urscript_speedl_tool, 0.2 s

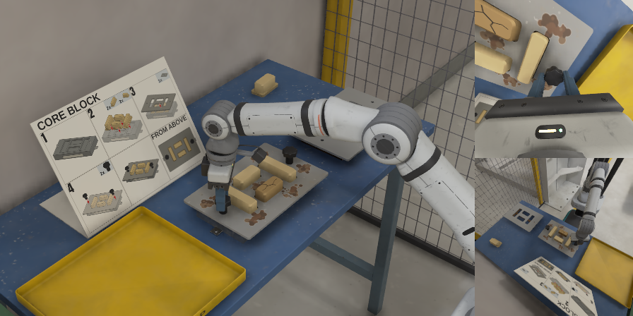R -41 1039 1239, -1 100 0, -14 -1 -99, 37. Base. Camera 1124, 0 59 80, 100 1 0

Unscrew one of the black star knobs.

speedl(in_tool([-0.001, 0.002, 0.000, -0.02, 0.01, -2.25]), a=5)
rq_move(255)
set_base([0.000, 0.000, 0.00])
